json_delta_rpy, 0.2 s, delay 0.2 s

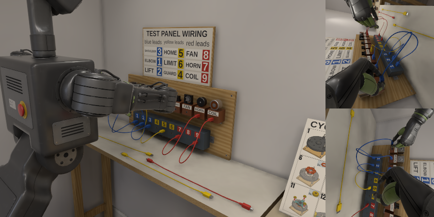R 416 115 175, 53 -45 -71, 65 76 1, 16, tips 15 25 124, 15 69 125, 6 43 74, -10 41 66, -21 39 60. L 538 338 193, 69 1 -73, -4 100 -3, 4, tips 14 -33 124, 16 -59 126, 7 -45 63, -11 -43 56, -22 -42 51. Base. Camera -296 -762 509, 70 66 -27, 69 -73 1

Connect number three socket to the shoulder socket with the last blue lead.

{"right": {"position": {"x": 0.5, "y": 0.1, "z": 3.0}, "rotation": {"roll": 0.2, "pitch": 0.2, "yaw": -0.2}}, "left": {"position": {"x": 0.0, "y": -0.7, "z": 0.2}, "rotation": {"roll": -0.2, "pitch": 0.1, "yaw": -0.3}, "grip": 0.00}}
